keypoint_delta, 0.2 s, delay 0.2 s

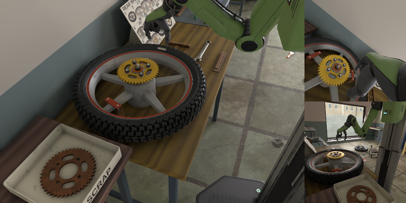R -6 482 830, 6 99 8, -84 0 55, 41, tips 15 8 124, 15 85 125, 6 43 74, -10 40 66. Base. Camera 777, -4 70 71, 100 6 0

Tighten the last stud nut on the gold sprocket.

done
